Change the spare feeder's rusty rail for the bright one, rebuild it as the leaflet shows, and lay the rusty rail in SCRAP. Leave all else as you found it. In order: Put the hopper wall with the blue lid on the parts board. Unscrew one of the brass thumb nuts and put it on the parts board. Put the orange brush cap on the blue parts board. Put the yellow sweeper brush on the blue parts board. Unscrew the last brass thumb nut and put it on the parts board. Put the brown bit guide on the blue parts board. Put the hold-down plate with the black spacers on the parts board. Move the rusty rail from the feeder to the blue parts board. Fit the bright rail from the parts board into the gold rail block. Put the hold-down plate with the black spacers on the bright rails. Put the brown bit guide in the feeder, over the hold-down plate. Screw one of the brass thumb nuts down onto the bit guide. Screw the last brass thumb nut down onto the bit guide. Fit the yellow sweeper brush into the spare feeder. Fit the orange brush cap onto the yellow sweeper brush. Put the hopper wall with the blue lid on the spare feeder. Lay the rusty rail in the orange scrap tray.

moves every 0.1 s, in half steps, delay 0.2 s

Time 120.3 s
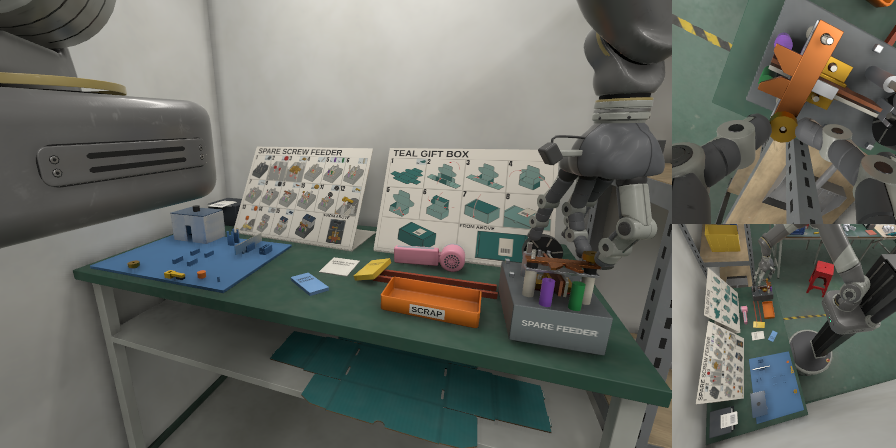C516 R594545368501600500486500599019t500477675i530595676m500519678r470594676e521415339

R499498501500390500500
R499498499500392500500
R500500500500394500500
R500498500499400501500
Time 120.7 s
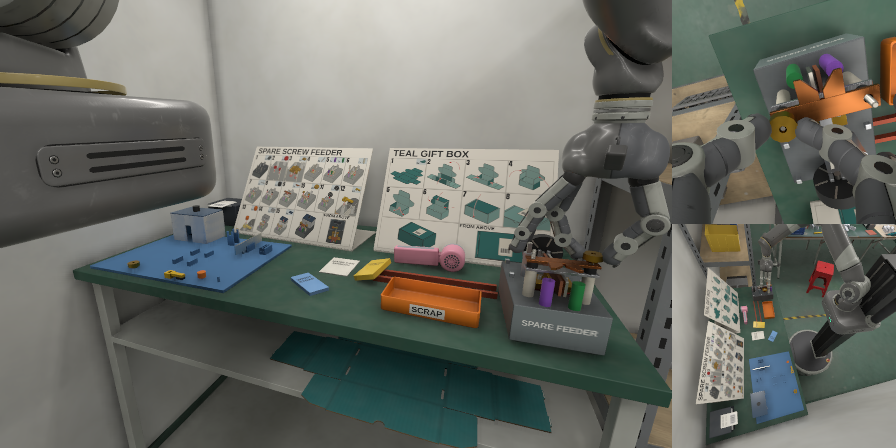C516 R594545368501600500411501545019t500477676i530595676m500519678r470594676e524417330

R500498500500436500500
hold
R499498501500498500500
Rt500510497m500485494
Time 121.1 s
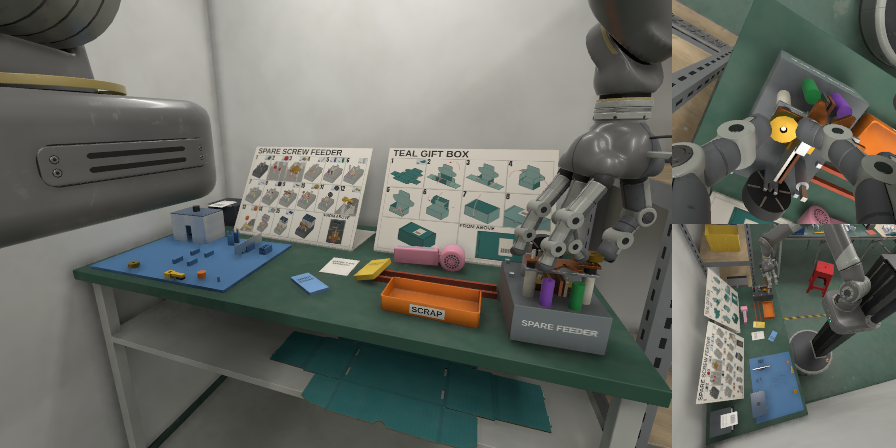C516 R594545368500600500401500488019t500478675i530595676m500519678r470594676e525418326

Rt500508497m500487495
R499498501500504500500t500503499m500495498
R500498500500506500500t500499500m500501500
R500500500500514500500t500498500m500502500
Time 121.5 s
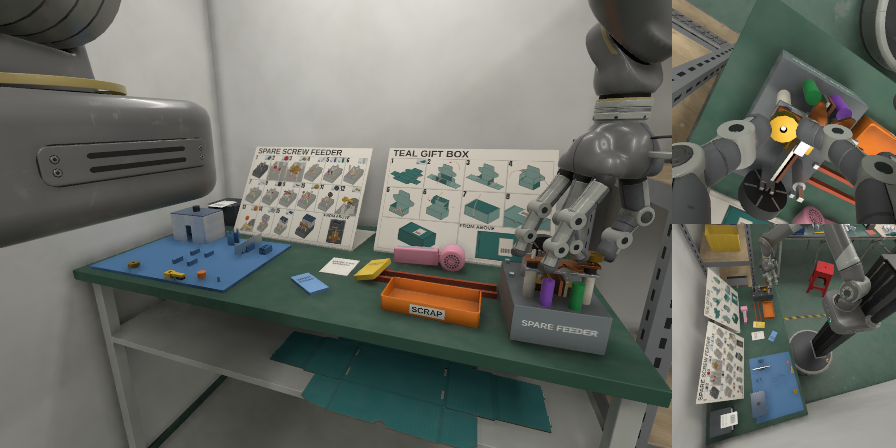C516 R594545368500600500401500488019t500477676i530595676m500519678r470594676e525418326

R499500501500528500500t500497500m500503500
R499500501500560500500t500496500m500503500
R500500500500592500500m500503500
R500500500500606500500
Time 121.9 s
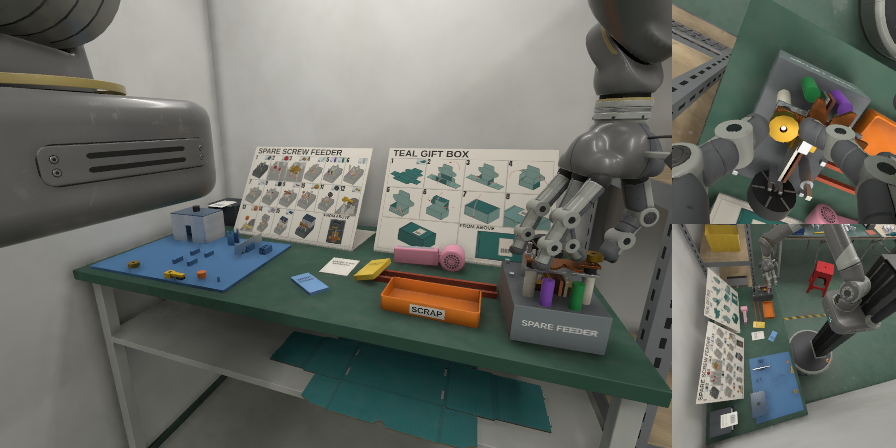C516 R594545369500600500400500506025t500475676i530595676m500523678r470594676e525417328

R500498500500608500500i500507497m500502500r500507497
R500500500500606500500i500517491r500516491
R500500500500606500500i500519489r500517491
R500500500500608500500i500516490r500516490
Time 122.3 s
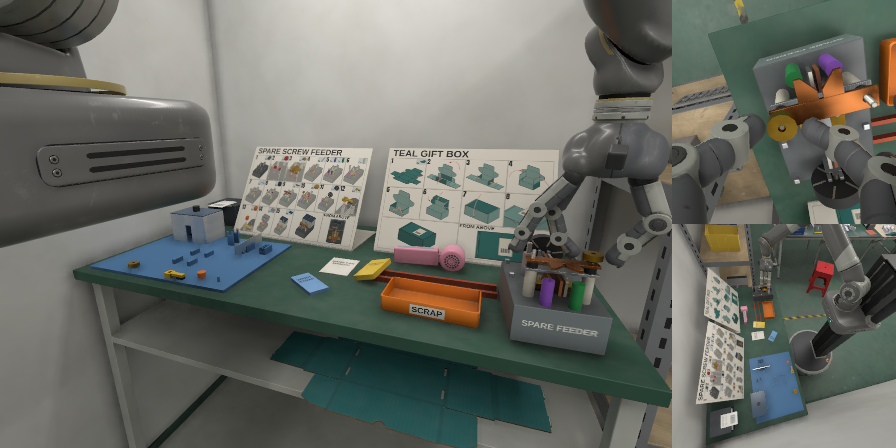C516 R594545369500600500436500577030t500472676i530598675m500525678r470598675e523416335

R500500500500612500500i500514490r500514490
R500500500500612500500i500511491r500512491
R501498499500612500500r500509493
R501498499500612500500
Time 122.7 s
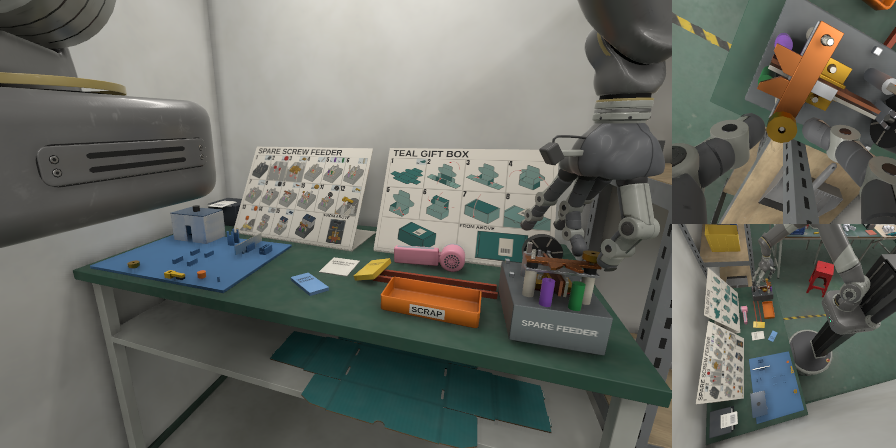C516 R594545369500600500505500600031t500472676i530617664m500526678r470615664e521415341

R500500500499612501500i500502498
R499502499499612501500
R500500500500612500500
R499500499500612500500
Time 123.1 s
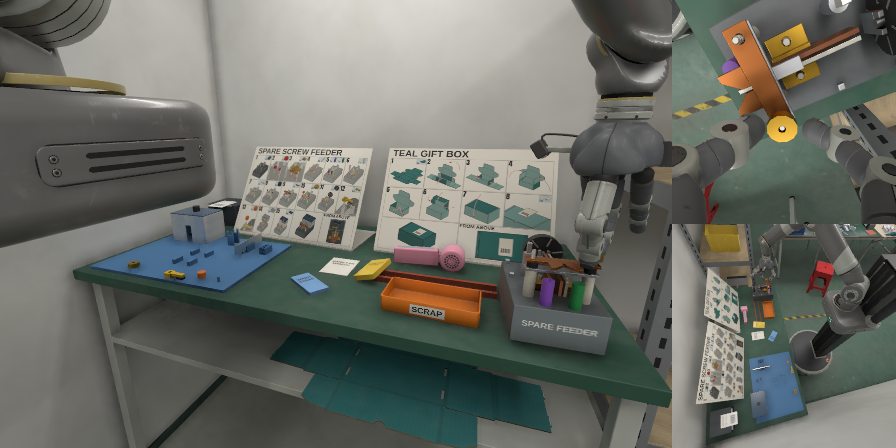C516 R594545368500600500580500560031t500472676i530624658m500526678r470624657e518416350

R499500499500612500500
R500502500499612499500
R500500500499612499500
R499500499500612500500
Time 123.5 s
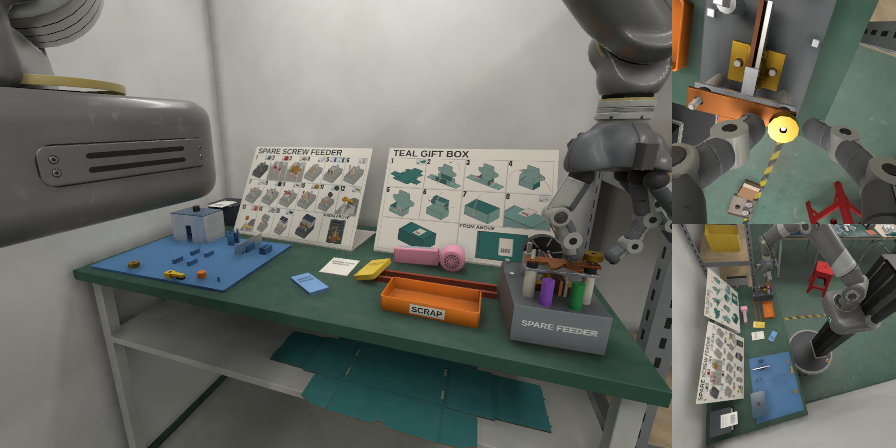C516 R594545368500600500597500476031t500472676i530624657m500526678r470624657e515417358

R499500499500612500500
R499500499500612500500
R497502500500612500500
R499500501499612499500
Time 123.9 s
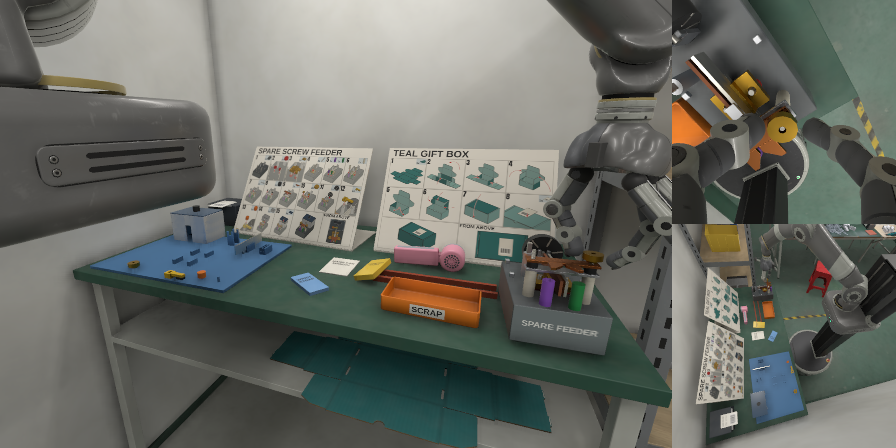C516 R594545368500600500543500410031t500472676i530625657m500526678r470624657e512421367

R500500500499612499500
R500500500500612500500
R500502500500612500500
R500500500500610500500
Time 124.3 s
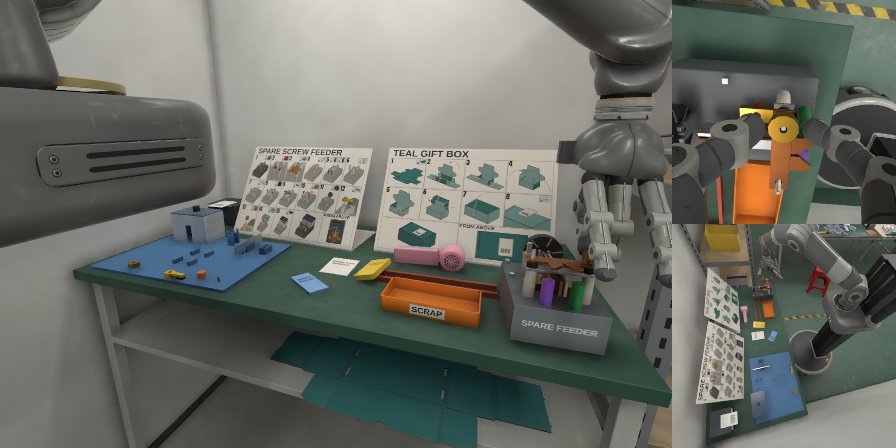C516 R594545368500600500448500414031t500472676i530625657m500526678r470624657e508428379

R499500501500608500500
R500500500500606500500
R500502500500606500500
R500502500499586501500
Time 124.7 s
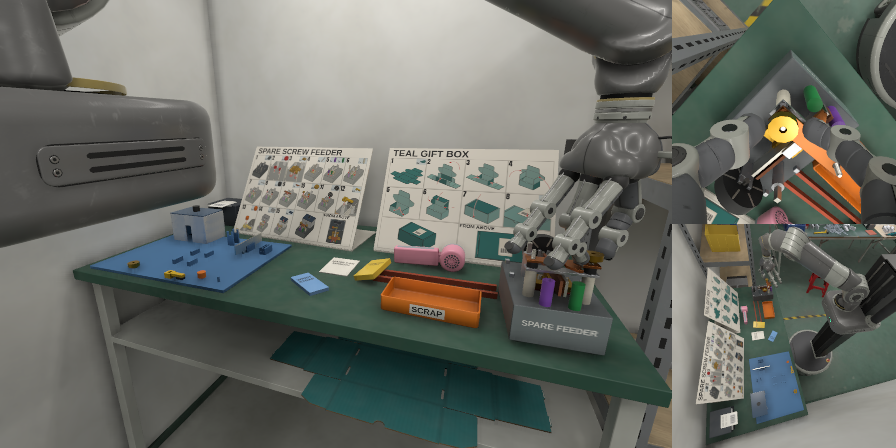C516 R594545368500600500401500483031t500472676i530625657m500526678r470624657e505436386

R500500500499542501500
R500500500
hold
hold
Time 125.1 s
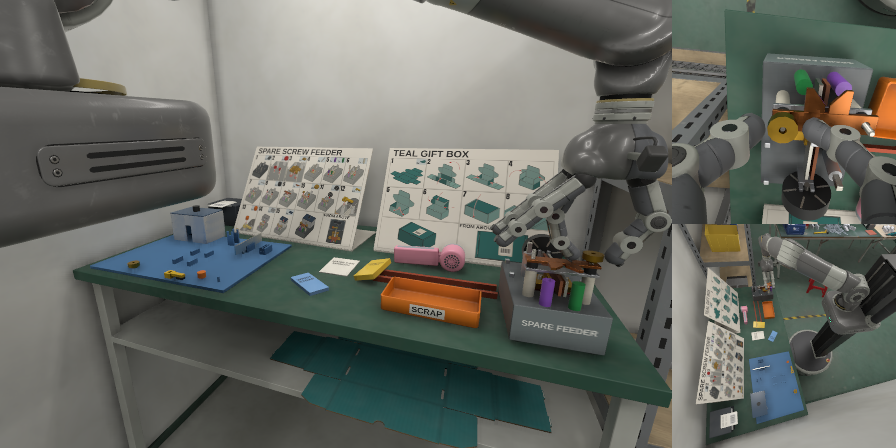C516 R594545368500600500406500533031t500472676i530625657m500526678r470624657e504441389

R500500500500496500500t500505500m500495500
R500500500500494500500
Rm500495500
R500498500500494500500t500499500m500494500
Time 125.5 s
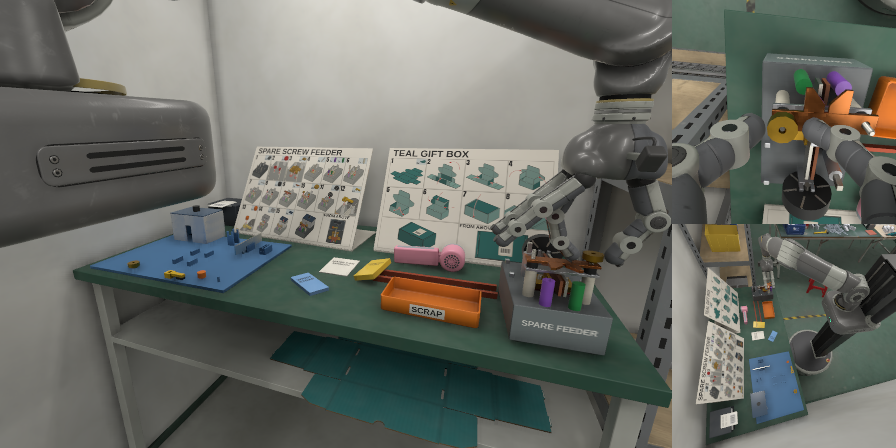C516 R594545368500600500405500532029t500473676i530625657m500525678r470624657e504441389

R499498499500490500500t500501499m500498499
R499500499500482500500t500506498i500497502m500492497r500499501
R500500500500464500500t500511496i500493506m500487494r500495504
R500500500500442500500t500514496i500493506m500483494r500491508
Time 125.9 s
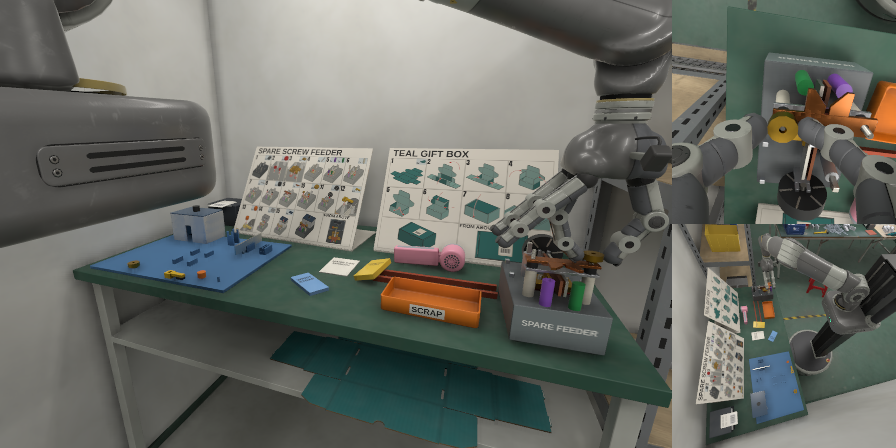C516 R594545368500600500404500527024t500474676i530625657m500521679r470624657e504440389

R500498500501418499500t500512496i500492506m500484494
R500498500501400499500i500492506m500484494r500492506
R499498499500392500500i500492506r500492506
R500498500500388500500i500492505r500492506
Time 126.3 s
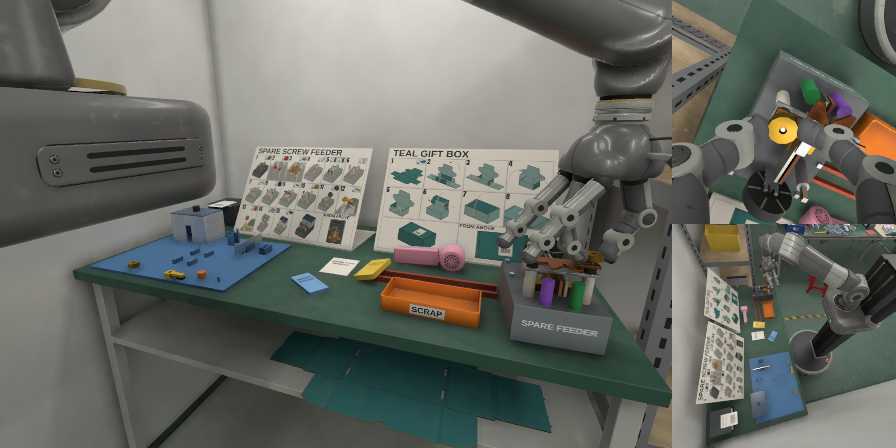C516 R594545368500600500404500473021t500476675i530616664m500520678r470616664e506433384

R500498500500386500500i500492505r500492505
R500498500500386500500i500492505r500496502
R500500500500388500500i500492505
R500498500500388500500i500492504r500497502
